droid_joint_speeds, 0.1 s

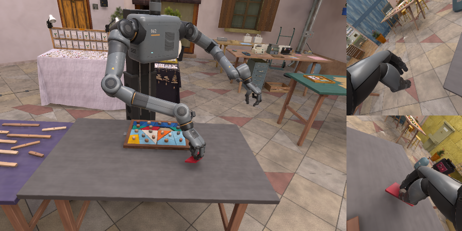R joints 23 35 -50 88 10 -53 55, 598 -155 65, 0 0 -100, 100 4 0, 9, tips 17 33 124, 25 59 125, 6 58 125, -13 42 57. L joints -1 69 -25 106 29 -47 58, 533 440 150, 1 0 -100, -96 -28 -1, 27, tips 17 -25 123, 25 -68 125, 6 -69 125, -13 -40 67. Torso joints 707. Base. Camera 1042 -734 674, -64 60 -49, 66 75 6

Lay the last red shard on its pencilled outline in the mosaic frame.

[-0.08, 0.62, -0.24, 0.63, 0.77, 0.56, -1.10, 1.00, 0.000, 0.000, 0.000, 0.000, 0.000, 0.000, 0.000, 0.000, 0.000, 0.000, 0.000, 0.000, 0.03, -0.01, -0.02, -0.03, 0.01, 0.00, -0.02, 0.72, 0.000, 0.000, 0.000, 0.000, 0.000, 0.000, 0.000, 0.000, 0.000, 0.000, 0.000, 0.000, 0.001, 0.000, 0.000, 0.00]
